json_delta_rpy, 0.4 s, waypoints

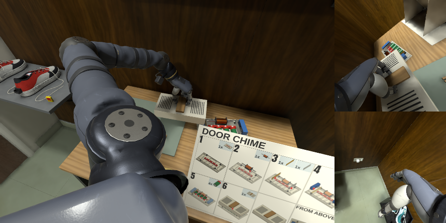R 632 -226 1201, 0 0 -100, 100 0 0, 96, tips 15 -12 123, 21 106 124, 4 106 125, -13 107 122, -28 104 102. L 352 585 896, -1 0 -100, -83 56 1, 22, tips 15 -21 124, 15 -70 125, 6 -45 62, -10 -43 56, -22 -41 51. Head 69 45. Camera 80 77 1411, 25 66 -71, 93 -36 0

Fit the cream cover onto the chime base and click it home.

{"right": {"position": {"x": -0.5, "y": -0.3, "z": 0.2}}, "left": {"position": {"x": 137.1, "y": -94.9, "z": -0.3}, "rotation": {"roll": 0.0, "pitch": -0.5, "yaw": 8.0}, "grip": 0.06, "thumb": {"thumb_x": 1.3, "thumb_y": -21.0, "thumb_z": -4.8}, "index": {"index_x": 2.6, "index_y": 18.5, "index_z": -5.1}, "middle": {"middle_x": 0.0, "middle_y": -0.1, "middle_z": 0.0}, "ring": {"ring_x": -0.3, "ring_y": -0.4, "ring_z": -0.3}, "little": {"little_x": 0.4, "little_y": 0.0, "little_z": 0.0}}, "head": {"pan": -0.1, "tilt": 0.0}}
